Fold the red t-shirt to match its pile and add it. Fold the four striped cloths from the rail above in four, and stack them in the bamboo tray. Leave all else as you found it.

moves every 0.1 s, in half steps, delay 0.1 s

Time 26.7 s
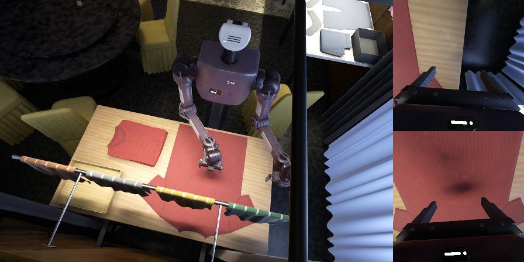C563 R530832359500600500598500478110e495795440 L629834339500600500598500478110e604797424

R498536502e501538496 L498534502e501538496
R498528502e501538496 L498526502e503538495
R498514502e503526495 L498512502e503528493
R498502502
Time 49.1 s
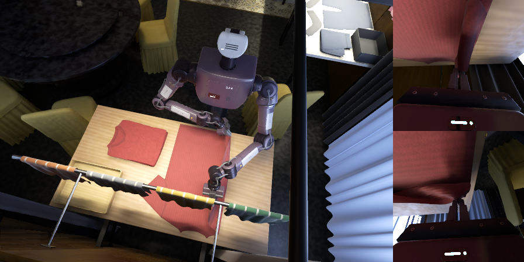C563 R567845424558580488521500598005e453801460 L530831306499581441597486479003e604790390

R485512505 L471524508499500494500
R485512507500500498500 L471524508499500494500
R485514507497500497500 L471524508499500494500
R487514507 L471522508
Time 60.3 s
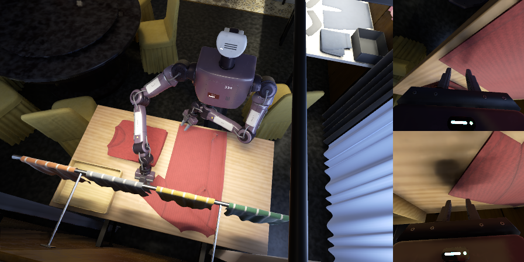C563 R430855331488579440598500480035e427776446 L486857442458586472554499416035e583798403

L494502511
R502496502500500500500
hold
L502500502
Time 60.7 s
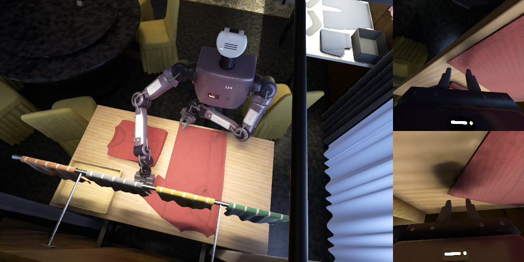C563 R430856328487579440598500479035e429777443 L484858445458586472554500416035e579799406

R500498502
hold
R502500502 L502502502
R502506500 L502506502
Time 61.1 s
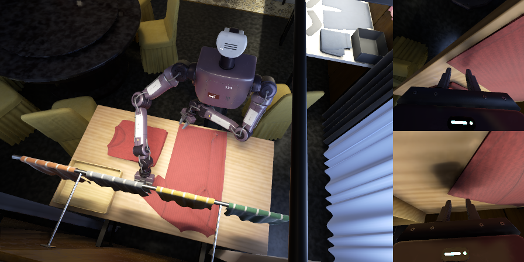C563 R430856328487579440598500479035e429777443 L484858445458586473554500416035e579799406

R502512500 L502510502
R502512500 L502510502
R500512500 L500510502
R500510500 L500510500e494500499
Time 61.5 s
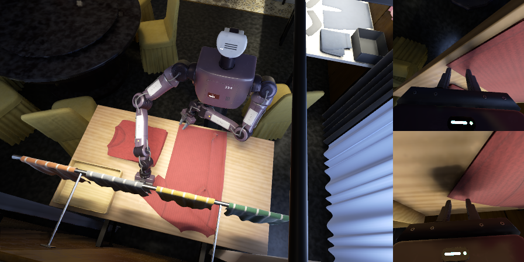C563 R429859328487579440598500479035e430778442 L484861445458586473554500416035e579799406

R502510500e504500489 L500512502e494500499
R502512498 L502510502e496500501
R500508498 L502508502500500500497
R502502502
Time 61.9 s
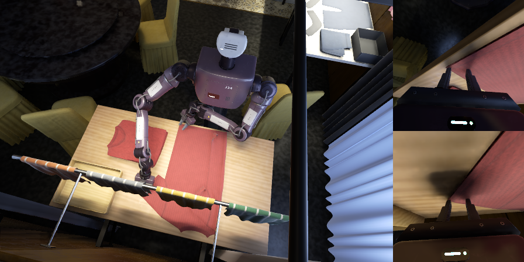C563 R429862327487579440598500479035e431779441 L484862445458586473554500416035e577799406

hold
hold
hold
hold
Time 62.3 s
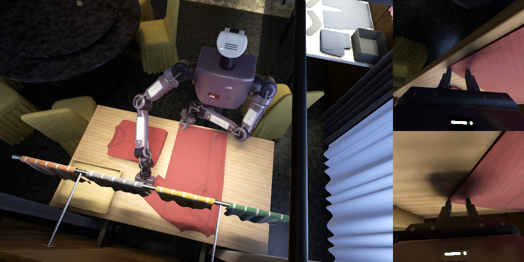C563 R429862327487579439598500479035e431779441 L484862445457586473554500416032e577799406

hold
R500500502500500500493 L504506499500500498496
hold
hold
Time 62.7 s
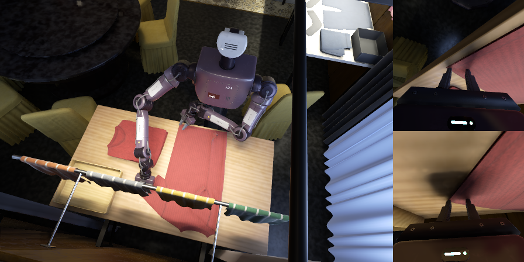C563 R429862327487579439598500479035e431779441 L484862445458586473554500416032e577799406

R502500502500500500504
hold
hold
hold
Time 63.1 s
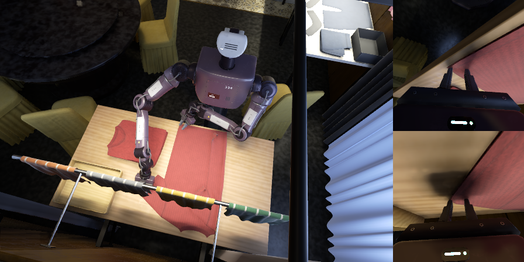C563 R429862327487578439598500479028e431779441 L484862445458586473554500416029e577799406

hold
R502500502500500500496 L506506499500500500495
R504500501 L505506497
R506500501500500500490 L507506494500500498496
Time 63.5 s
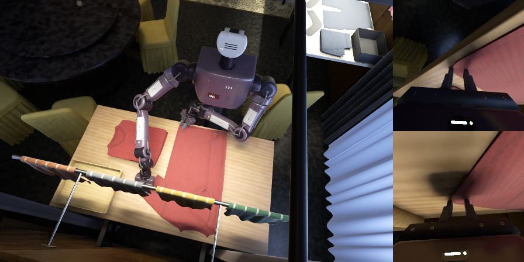C563 R429862327487578439598500479029e431779441 L484862445457586473554500416024e577799406

R508500500500500500490
R508500500502500500496 L507506494500500498496
R508500500 L507506494
R508500500500500500492 L507506494500498500496
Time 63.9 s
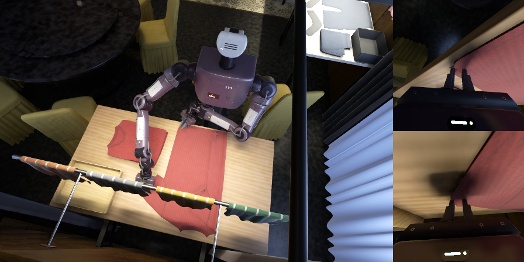C563 R430862327487579440598500479019e431779440 L484862445458587473554500416016e578799406

R508500500 L507506494
R506500501500500500495 L507506494498500498494
R508500500500500500495 L507506494498500498494
R508500500 L507506492500500498495
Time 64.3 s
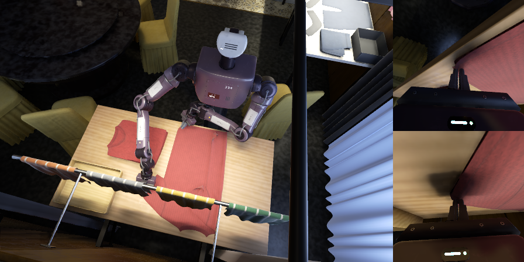C563 R431862327487579440598500479003e432779440 L485862444458586473554500416003e579799405

R510500500 L510506490
R510500500
L507506494
hold
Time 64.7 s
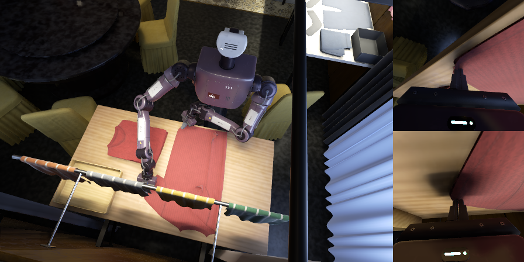C563 R432862327487579440598500479003e432780440 L486862443458587473554500416000e580799404

hold
hold
hold
hold
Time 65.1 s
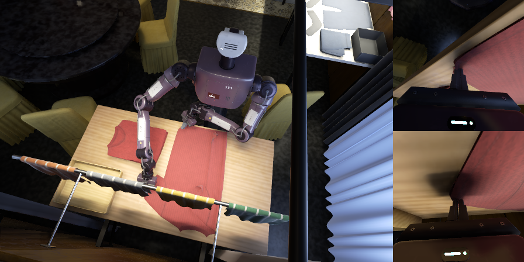C563 R432862327487579439598500479003e432780440 L486862443458587473554500416000e580799404

hold
hold
L505502495500500498515
L505496495500500498530
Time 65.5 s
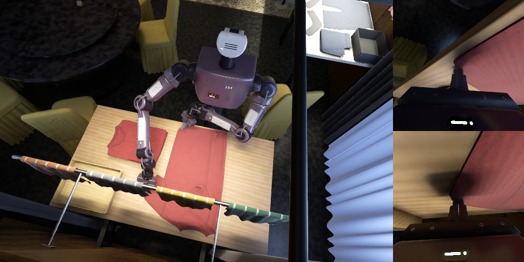C563 R432862327487579439598500479003e432780440 L486862443458587473554500416000e580799404

L505490497498500500500
L504488499498500500536
L500490500502502498500
L498494502503504495517
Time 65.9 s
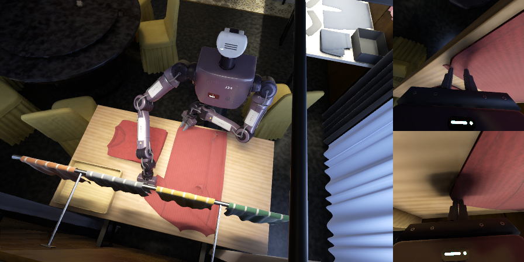C563 R432862327487579440598500479003e432780440 L486861442458587473554499416032e580798404

L500498502503504495500
L500498502503504495506
L498498500503504495500
L498498502503504495500
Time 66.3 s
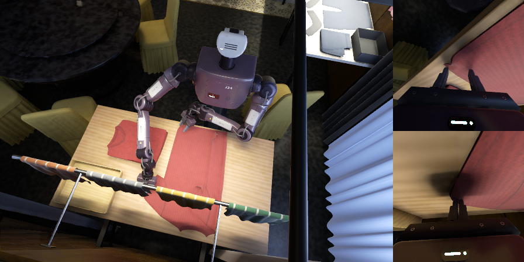C563 R432862327487579440598500479003e432780440 L485860442461589476551500414048e583801407

hold
hold
hold
hold
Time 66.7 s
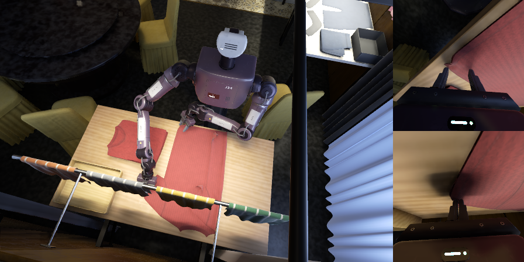C563 R432862327487579439598500479003e432780440 L485860442462590478550500413048e583802409

hold
L500504500
L500508498
L499510496
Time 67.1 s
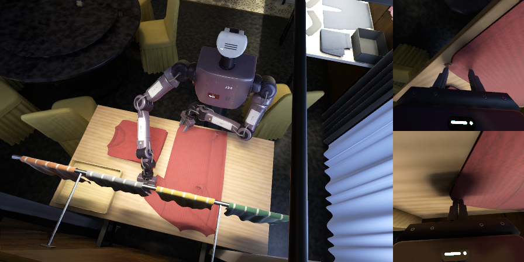C563 R432862327487579439598500479003e432780440 L485861442462590478550500413048e583802409

L500510498
L500510498
L500508498
L502506498
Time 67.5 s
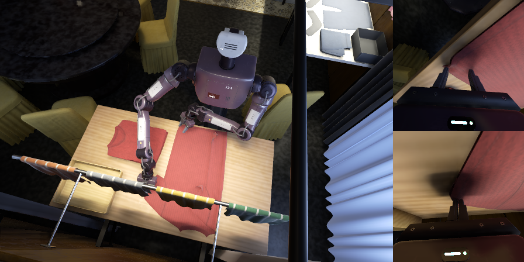C563 R432862327487579439598500479003e432780440 L484863441462590478550500413048e583802409

hold
hold
L502506500500500500493
hold
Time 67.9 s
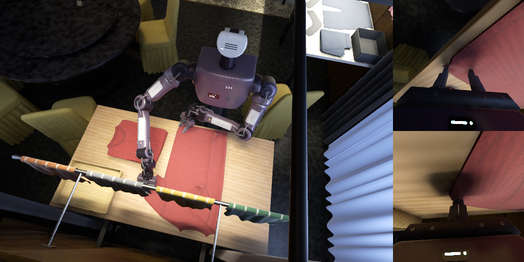C563 R432862327487579439598500479003e432780440 L484863441462590478550500413048e583802409

hold
hold
hold
hold
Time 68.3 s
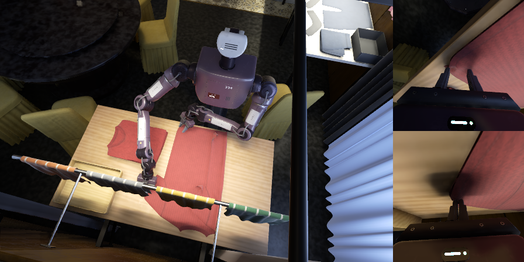C563 R432862327487579439598500479003e432780440 L484863441462590478550500413041e583802409

L504506499500500500496
L505506497
L505506495500500498494
L507506494
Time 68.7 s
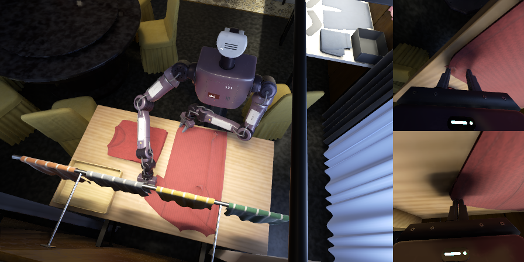C563 R432862327487579439598500479003e432780440 L484863441462590478550500413032e583801409

L505506497500500500495
L507506494
L507506494500500500495
L507506494
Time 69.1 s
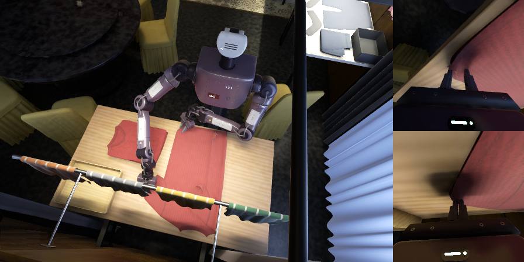C563 R432862327487579439598500479003e432780440 L485863440462590478550500413022e584801408

L507506494500500498495
L507506494
L507506496500500500494
L507506494
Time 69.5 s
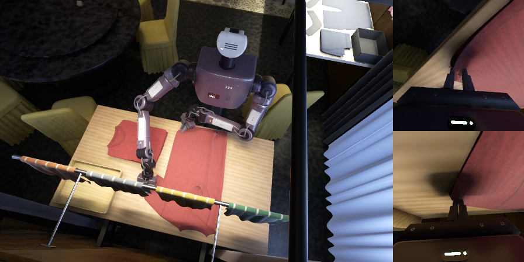C563 R432862327487579439598500479003e432780440 L485863439462590478550500413012e584802408

L507506494500500498494
L507506494500500498494
L507506496
L508506492
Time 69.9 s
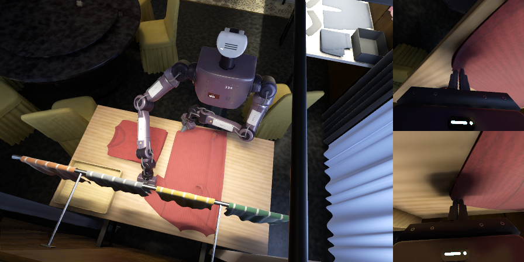C563 R432862327487579439598500479003e432780440 L486863438462590478550500413003e585801408

L508506492
hold
hold
hold
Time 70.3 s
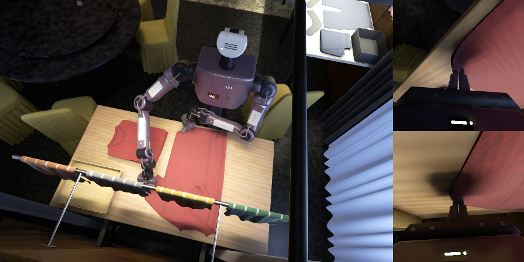C563 R432862327487579439598500479003e432780440 L486863437462590478550500413003e586801407

hold
R504496501 L506504499
R510474500500498502500 L508494498
R516450499 L510482498
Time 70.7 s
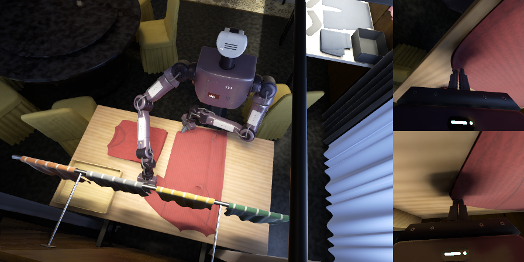C563 R433862327487579440598500479003e432780440 L487862437462590478550500413003e586801407

R520444498499496504500 L510476500
R524452497499494504500 L511480502500500502500
R524458497501492506500 L513484501
R525462494502492508500 L512486499500500502500
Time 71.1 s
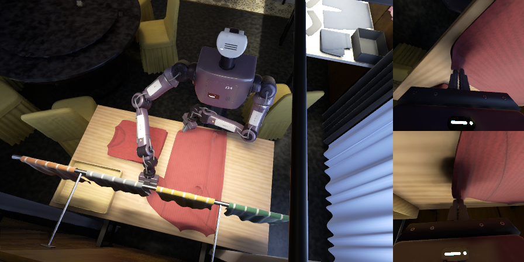C563 R437851326487578439598503483002e429777442 L488858437461590478550500413003e589802407

R527466494500490508500 L510484500501500504500
R530468495500488508500 L512486499
R528468498500488510500 L513488501499500504500
R528468498501486512500 L513488501499500504500
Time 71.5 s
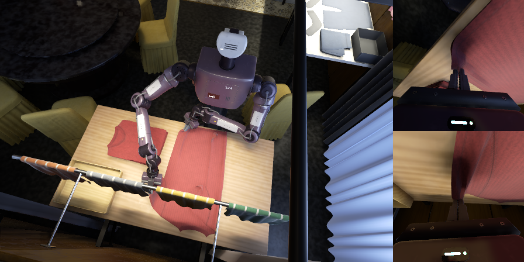C563 R443843325487578438599510491002e429775441 L491855436460589479550502413003e592801405

R530470495501484514500 L512488499501500504500
R530472495501484514500 L512488499501500506500
R530474495501482514500e497486486 L512488499501500506500
R530474495500480516500 L513488501501500504500
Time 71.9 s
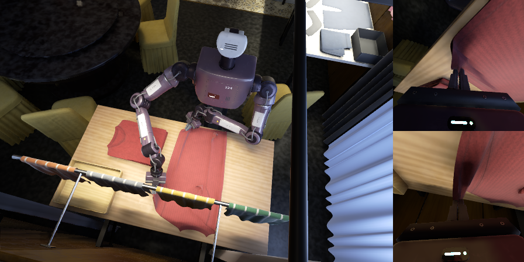C563 R449837324486577437598520503002e428774439 L493853436456587479550504413003e594799402

R526472496500482516500 L513490501501500504500
R528472498501480516500 L513490501501500506500
R530474497502478518500 L513490501502500508500
R530474495500478520500 L512488499502500508500
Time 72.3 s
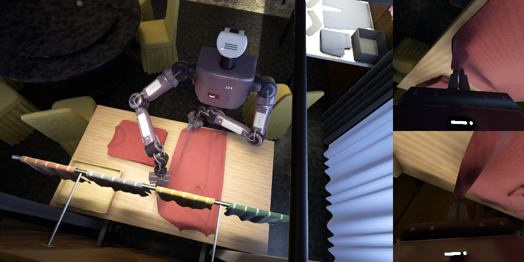C563 R455832322487575436593532519002e428771436 L495850436453586480549507413003e597797398

R528472496500478520500 L512488499501500506500
R530472495500478520500 L513488501501500506500
R532474495501478522500 L513490501501500506500e503480475
R532474497501476522500 L512490499502500508500e502478471
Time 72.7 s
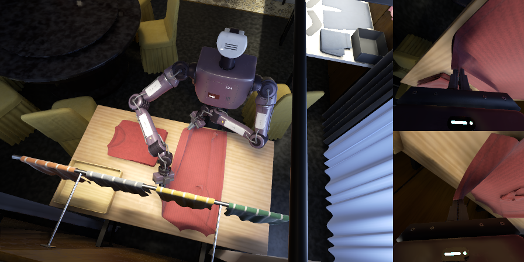C563 R461826321486573434582547534002e428769434 L498848435449584481549510413003e598794394

R532474495501476522500 L515490501502500508500
R534476495501476524500 L515490501501500506500
R538476496501476524500 L515490501501500506500
R540478495501476524500 L516490500502500508500
